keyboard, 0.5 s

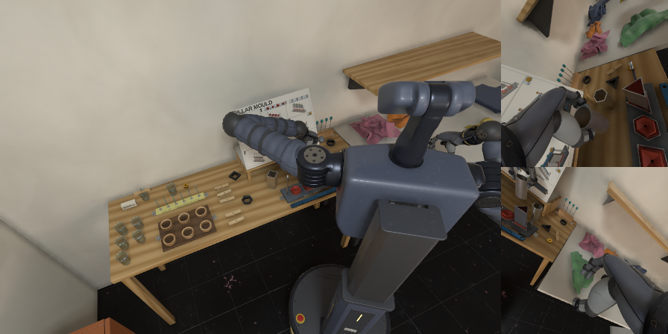R 707 831 804, 0 100 0, -29 0 96, 47, tips 15 16 124, 24 78 125, 7 78 125, -9 40 66, -21 39 60. L 220 934 985, 0 100 0, -61 1 -80, 39, tips 14 -21 124, 24 -74 125, 6 -75 125, -10 -41 59, -21 -40 53. Base. Camera 1097, -6 72 69, 100 8 0

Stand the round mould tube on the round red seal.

L> r24 x14 thumb 0 6 2 index -1 -3 1 middle 0 -3 1 ring -1 -2 -2 little -1 -2 -2
